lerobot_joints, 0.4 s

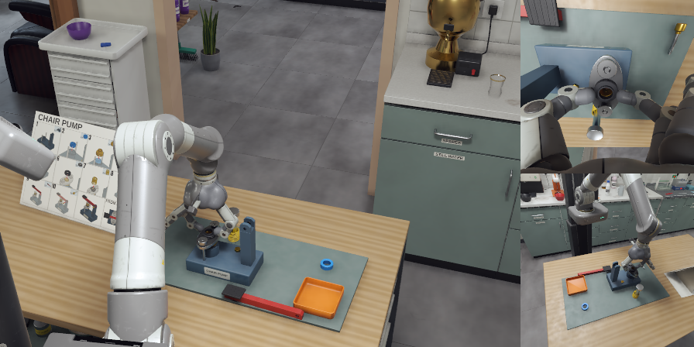R joints -10 41 -14 86 -6 63 -101, 680 4 117, 0 0 -100, 24 97 0, 31, tips 0 -30 158, 30 121 160, 0 24 160, -30 117 163. Torso joints 816. Camera -760 -340 1285, 83 11 -55, 13 -99 -1
{"j1.pos": -10.1, "j2.pos": 40.6, "j3.pos": -14.2, "j4.pos": 86.4, "j5.pos": -5.7, "j6.pos": 63.4, "j7.pos": -100.9, "grip.pos": 20, "thumb_x.pos": 0.0, "thumb_y.pos": -30.2, "thumb_z.pos": 157.5, "index_x.pos": 30.3, "index_y.pos": 120.8, "index_z.pos": 160.3, "middle_x.pos": 0.0, "middle_y.pos": 24.0, "middle_z.pos": 159.7, "ring_x.pos": -30.3, "ring_y.pos": 117.3, "ring_z.pos": 163.4, "t1.pos": 816.4}

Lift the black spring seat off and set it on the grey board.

{"j1.pos": -10.1, "j2.pos": 40.0, "j3.pos": -14.2, "j4.pos": 86.2, "j5.pos": -6.2, "j6.pos": 64.4, "j7.pos": -101.1, "grip.pos": 10, "thumb_x.pos": 0.0, "thumb_y.pos": -25.4, "thumb_z.pos": 156.7, "index_x.pos": 30.3, "index_y.pos": 108.6, "index_z.pos": 169.8, "middle_x.pos": 0.0, "middle_y.pos": 18.8, "middle_z.pos": 157.7, "ring_x.pos": -30.3, "ring_y.pos": 108.5, "ring_z.pos": 169.6, "t1.pos": 816.4}
